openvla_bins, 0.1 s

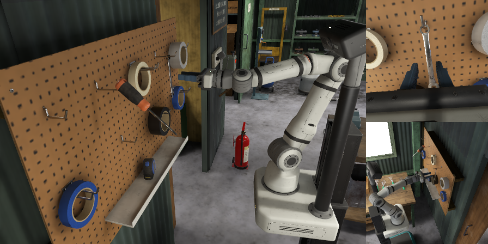R -1 -178 1036, -96 -12 25, 28 -40 88, 34. Camera 641, -4 -90 -44

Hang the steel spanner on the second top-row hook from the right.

140 130 125 128 128 128 79
